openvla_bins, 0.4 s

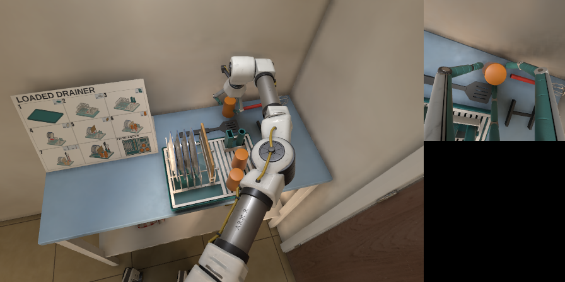R 78 -164 1094, -5 23 97, 100 -2 6, 61, tips 0 -37 200, 32 19 199, -32 19 200. Base. Camera 899, 5 -54 -84

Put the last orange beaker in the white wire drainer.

128 128 128 128 128 128 52 128 135 128 122 125 128 134 125 128 128 128 128
